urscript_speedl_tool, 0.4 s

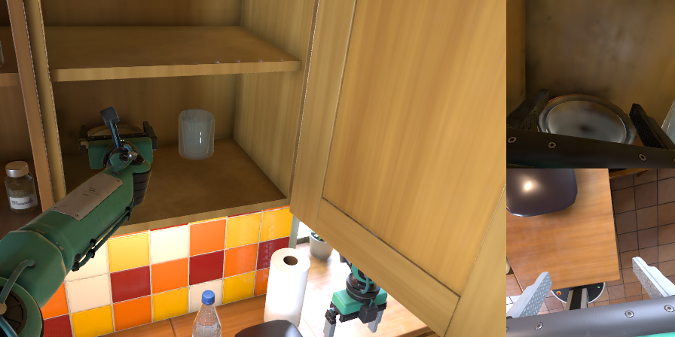R 280 776 709, 0 100 0, 92 0 40, 110. L -250 381 843, -33 0 94, 94 0 33, 110. Camera 1041, 4 47 88, 100 -8 0

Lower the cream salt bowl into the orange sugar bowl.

speedl(in_tool([0.000, 0.000, 0.000, 0.00, 0.00, 0.00]), a=5) # right
rq_move(0) # right
speedl(in_tool([0.026, 0.001, -0.025, 0.00, 0.00, 0.00]), a=5) # left
rq_move(0) # left
